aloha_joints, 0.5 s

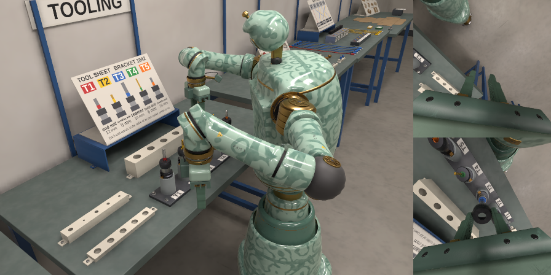R joints 106 21 -76 118 -122 127 -155, 363 -47 1065, 1 0 -100, -48 88 0, 41. L joints 106 89 -77 114 151 -138 79, 368 457 1064, 0 0 -100, 0 100 0, 30. Torso joints 290. Base. Camera 367 1116 1602, -2 -88 -48, -100 5 -4
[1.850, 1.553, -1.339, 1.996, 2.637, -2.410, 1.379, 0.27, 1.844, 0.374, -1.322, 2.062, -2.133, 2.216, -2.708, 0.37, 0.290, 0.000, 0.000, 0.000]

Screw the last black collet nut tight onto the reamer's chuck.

[1.855, 1.553, -1.336, 1.995, 2.648, -2.421, 1.388, 0.27, 1.801, 0.380, -1.394, 2.090, -2.150, 2.120, -2.923, 0.28, 0.288, 0.000, 0.000, 0.000]
